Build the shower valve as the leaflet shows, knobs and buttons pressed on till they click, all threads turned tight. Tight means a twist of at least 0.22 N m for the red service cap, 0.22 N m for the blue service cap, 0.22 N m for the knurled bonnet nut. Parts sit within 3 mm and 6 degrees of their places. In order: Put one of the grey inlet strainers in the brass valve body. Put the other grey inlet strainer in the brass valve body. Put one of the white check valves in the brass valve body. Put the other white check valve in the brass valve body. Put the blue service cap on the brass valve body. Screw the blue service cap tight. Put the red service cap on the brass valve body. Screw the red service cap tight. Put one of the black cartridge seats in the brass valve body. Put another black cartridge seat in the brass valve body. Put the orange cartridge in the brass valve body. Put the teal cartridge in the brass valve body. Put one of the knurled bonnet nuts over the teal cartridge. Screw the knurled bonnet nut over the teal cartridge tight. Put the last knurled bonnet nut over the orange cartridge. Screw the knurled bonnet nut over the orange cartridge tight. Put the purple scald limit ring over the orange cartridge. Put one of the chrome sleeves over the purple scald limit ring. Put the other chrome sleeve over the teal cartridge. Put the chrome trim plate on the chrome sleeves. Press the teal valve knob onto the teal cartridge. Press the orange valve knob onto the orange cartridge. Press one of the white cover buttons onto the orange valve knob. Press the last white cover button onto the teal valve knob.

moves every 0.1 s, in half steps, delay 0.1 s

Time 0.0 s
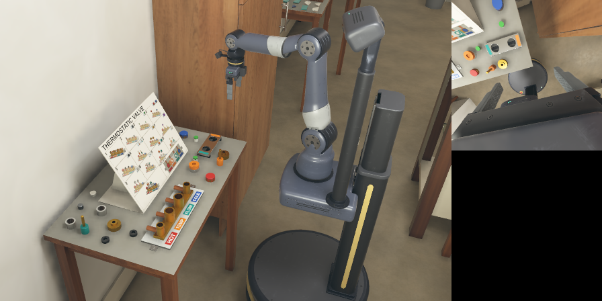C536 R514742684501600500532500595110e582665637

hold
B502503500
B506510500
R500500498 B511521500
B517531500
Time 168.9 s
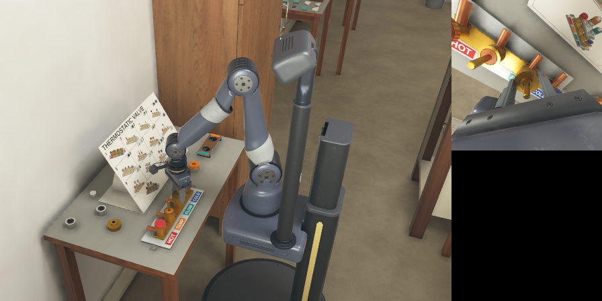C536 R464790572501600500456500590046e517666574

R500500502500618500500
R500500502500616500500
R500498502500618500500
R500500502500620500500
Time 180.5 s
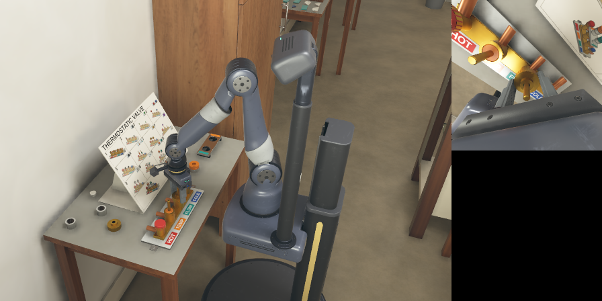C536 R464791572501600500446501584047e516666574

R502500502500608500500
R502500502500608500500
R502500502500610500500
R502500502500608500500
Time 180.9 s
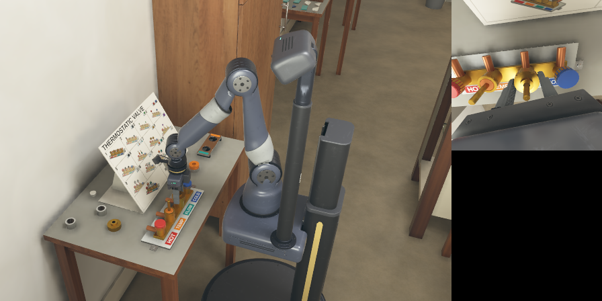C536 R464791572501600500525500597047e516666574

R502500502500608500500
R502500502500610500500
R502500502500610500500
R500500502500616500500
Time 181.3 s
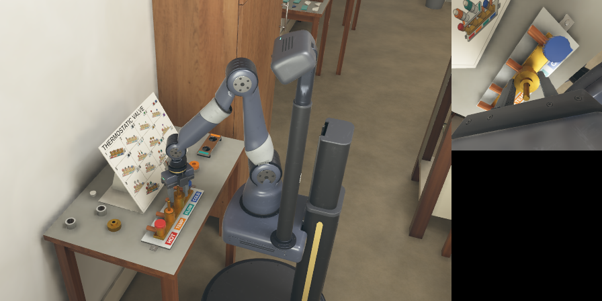C536 R464791572501600500587499549048e516666574

R500500502500604500500
R502500500500568500500
R502500500500528500500
hold
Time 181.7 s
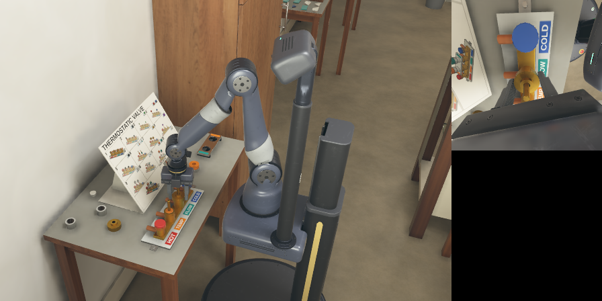C536 R464791572501600500600499492048e516666574

hold
R500500502500502500519
hold
hold
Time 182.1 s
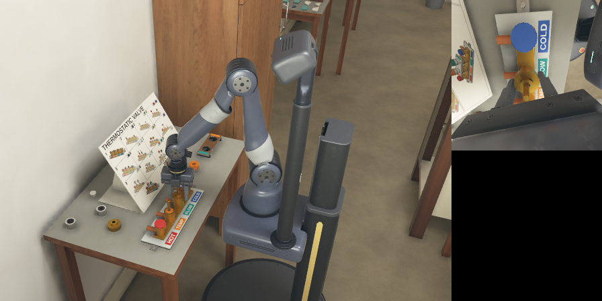C536 R464791572501600500600499491053e516666574

hold
R502498500
hold
R500492502
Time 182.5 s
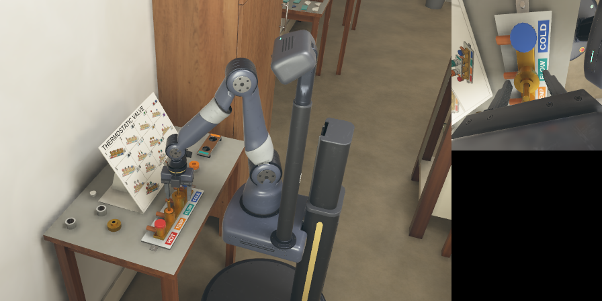C536 R464791572501600500600499490067e516666574

R500464502
R500434500
R500424498498496500500
R494428497498492500500
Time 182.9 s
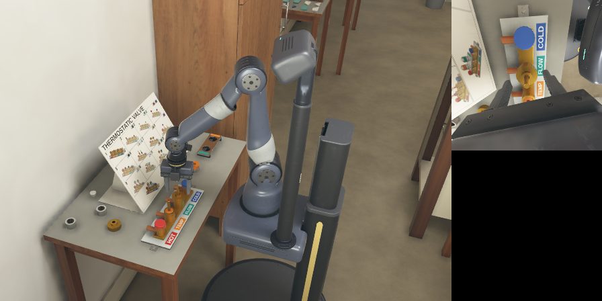C536 R464782572501600500600499490067e523664574

R476452485500474500500
R454480472502454498500
R436504462502436498500
R423516456500422500500
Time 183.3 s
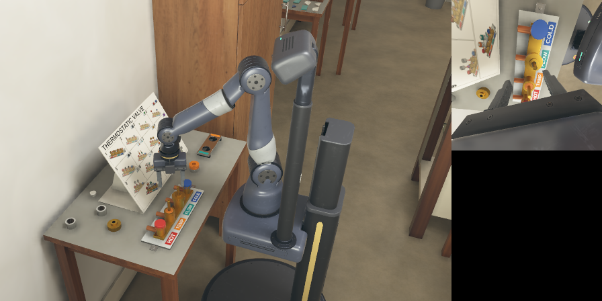C536 R456773567501600501599499517067e526664574

R421524454500416500500
R419528454500414500500
R420530458498416500500
R420532460498414500500
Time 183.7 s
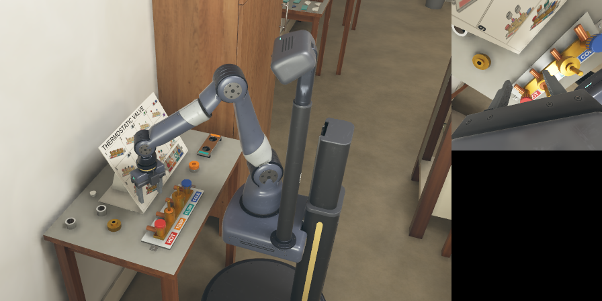C536 R439779556502600501569498572067e507669569

R419536464500412502500
R419536470498416502500
R420538476498418500500
R423540482498420500500
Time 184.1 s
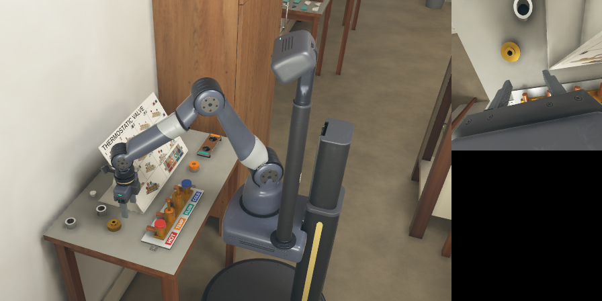C536 R421787549501600501512499599067e490678564

R440538488498436502500
R461532493498456502500
R481518496500478502500
R494504501500494502500
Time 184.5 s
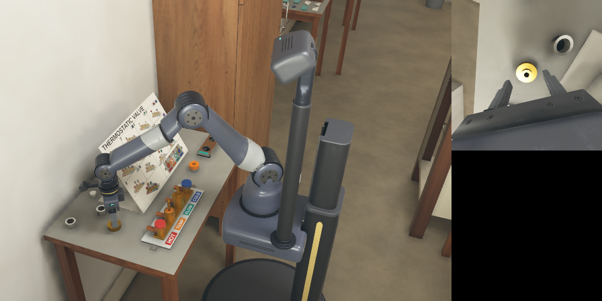C536 R409795546501600500469500595067e478689562

hold
hold
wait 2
R504496501
hold
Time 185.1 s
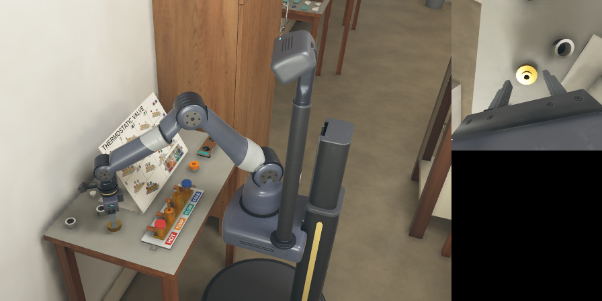C536 R408795546501600500469500595067e477690561

hold
hold
R504520501
R504540501
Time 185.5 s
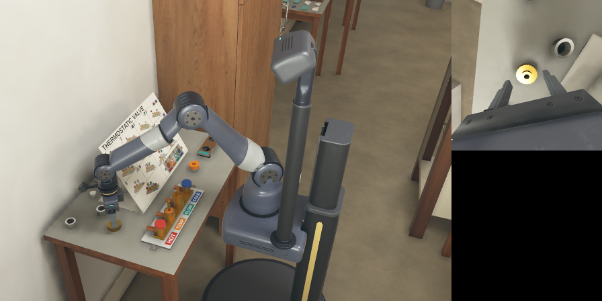C536 R409795546500600500469500595067e478689561

R502540502
R500528502
R502514502
hold
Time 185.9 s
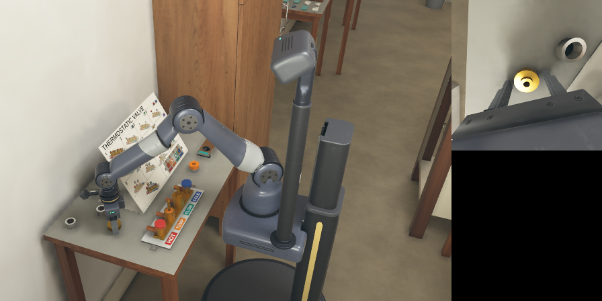C536 R409803546501600500469500595067e474693561

hold
hold
R502498500500500500471
hold
hold
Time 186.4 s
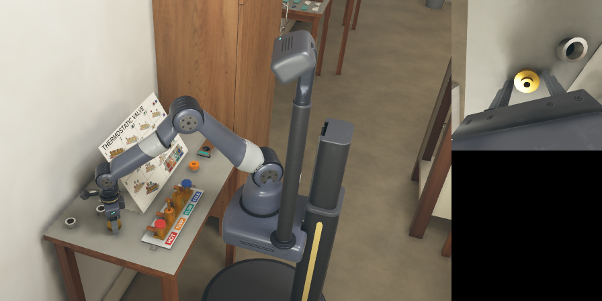C536 R409804545501600500469500595061e474693561

hold
hold
hold
R502494502500498500500
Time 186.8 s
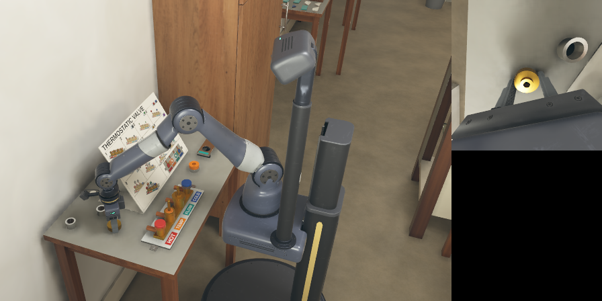C536 R409804545501600500469500595047e474693561

R506470503500494500500
R517442504498486500500
R539434507498462500500
R560438510500440500500
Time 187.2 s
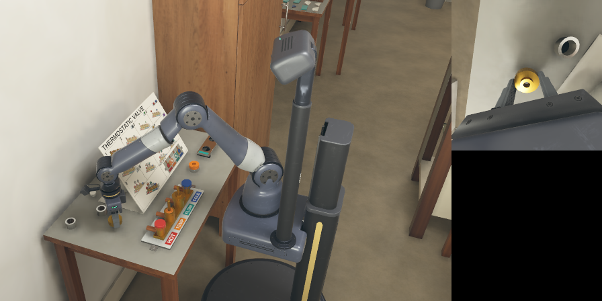C536 R411796546501600500460501592047e478689561

R572444511500428500500
R578448510500422500500
R582450511500418500500
R582452513502418498500
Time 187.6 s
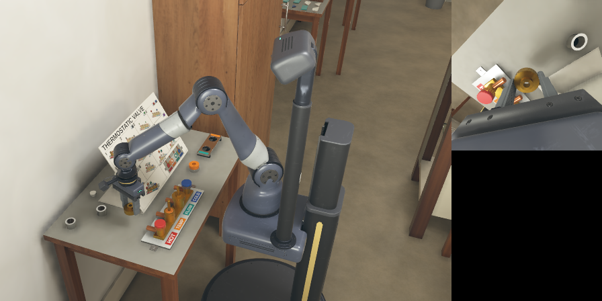C536 R425785548500600500422501562047e492677564

R582454513502418498500
R582456511500420500500
R580462511500422500500
R576472510500426500500
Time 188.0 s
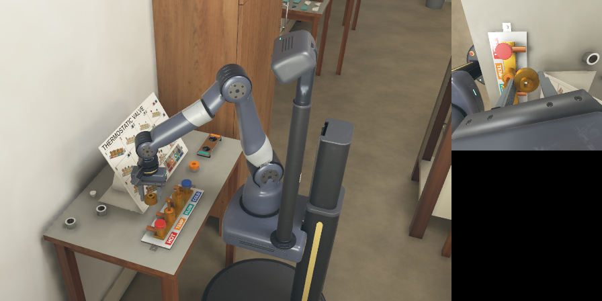C536 R445774551501600500400501497047e510668568

R564488508500440498500
R547506508500456498500
R525528505500476500500
R508540503
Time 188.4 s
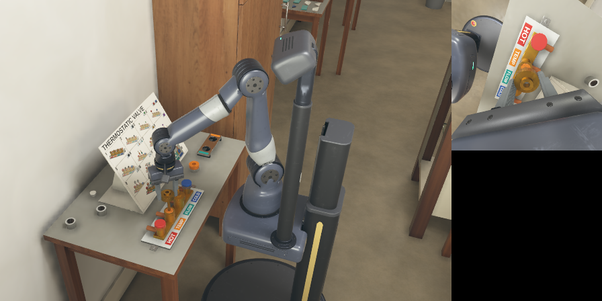C536 R457774553501600500409501458047e523664570

R502526502
R500508502500500500500
hold
hold
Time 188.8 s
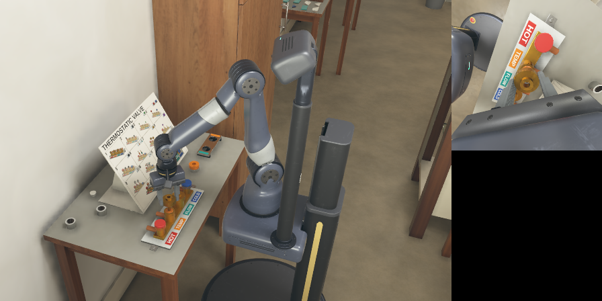C536 R458779553501600500410501456047e520665569

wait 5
R500504500
R500508500
R500510502
R502510502
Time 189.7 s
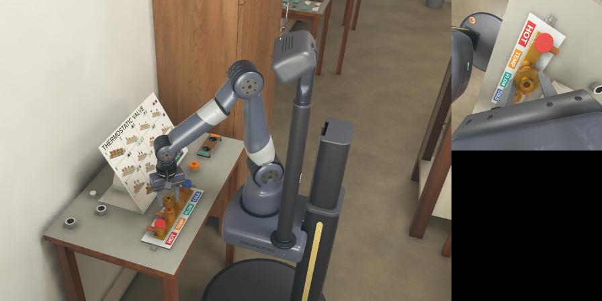C536 R457780553501600500410501456047e519665569

R502506502
hold
hold
R500522500
